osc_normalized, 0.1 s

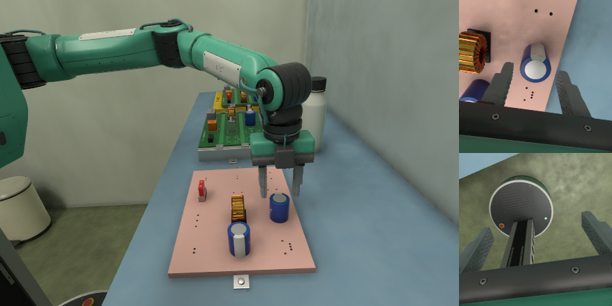R 381 -199 283, 0 0 -100, 0 -100 0, 110. L 736 102 72, 0 0 -100, 99 17 0, 54. Base. Camera 730 -316 380, -19 86 -47, 98 18 -7

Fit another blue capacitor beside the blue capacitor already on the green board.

[0.000, 0.000, 0.000, 0.000, 0.000, 0.000, -1.00, 0.001, 0.000, -0.050, 0.000, 0.000, 0.000, 0.02, 0.000, 0.000, 0.000]
